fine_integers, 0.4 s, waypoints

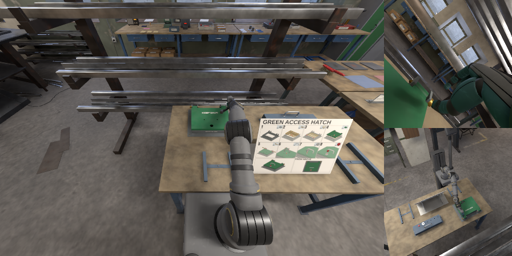R 762 -104 92, 50 -13 -86, 87 1 50, 19, tips 16 17 104, 13 60 105, 6 37 62. Base. Head 0 49. Camera 18 159 676, 66 0 -75, 0 -100 0
76214,-10424,9191,19026,18498,3793,1893,1646,1664,10440,1298,5973,10532,565,3661,6224,0,0,0,2,8515

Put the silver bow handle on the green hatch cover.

75986,-10359,9602,19056,18504,3770,1678,1332,1911,10439,1324,5961,10535,564,3672,6180,4,11,-3,-23,8503
